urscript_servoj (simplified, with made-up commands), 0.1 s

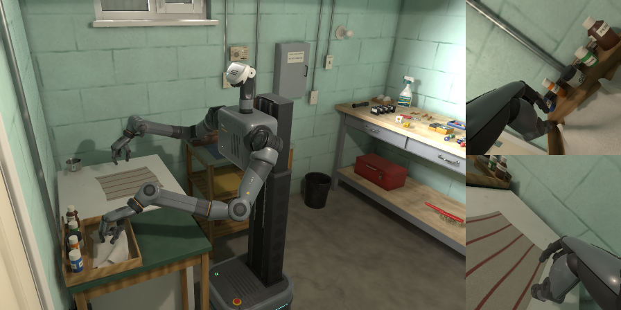R joints -1 52 14 109 55 -73 1, 533 -476 86, 2 0 -100, 100 10 2, 29, tips 17 15 123, 26 77 125, 6 44 75, -13 40 67. L joints 34 22 -26 85 -9 -59 32, 744 197 100, 40 25 -88, -92 9 -39, 5, tips 17 -31 124, 25 -62 125, 6 -44 75, -13 -40 67. Torso joints 648. Base. Camera 871 1273 886, -47 -78 -41, -86 50 1
right: servoj([-0.0141, 0.9142, 0.2368, 1.8954, 0.9571, -1.2730, 0.0212])
right: rq_move(178)
right: set_thumb([0.017, 0.015, 0.123])
right: set_index([0.026, 0.077, 0.125])
right: set_middle([0.006, 0.044, 0.075])
right: set_ring([-0.013, 0.040, 0.067])
left: servoj([0.5873, 0.3799, -0.4513, 1.4827, -0.1576, -1.0337, 0.5596])
left: rq_move(241)
left: set_thumb([0.017, -0.031, 0.124])
left: set_index([0.025, -0.062, 0.125])
left: set_middle([0.006, -0.044, 0.075])
left: set_ring([-0.013, -0.040, 0.067])
set_torso([0.648])
set_base([0.000, 0.000, 0.0000])

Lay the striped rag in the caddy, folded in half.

right: servoj([-0.0153, 0.9139, 0.2375, 1.8966, 0.9567, -1.2727, 0.0213])
right: rq_move(179)
right: set_index([0.026, 0.078, 0.125])
right: set_ring([-0.014, 0.041, 0.066])
left: servoj([0.5563, 0.3302, -0.4750, 1.6002, -0.1649, -1.1539, 0.5600])
left: rq_move(191)
left: set_thumb([0.016, -0.017, 0.124])
left: set_index([0.026, -0.076, 0.125])
left: set_ring([-0.013, -0.040, 0.068])
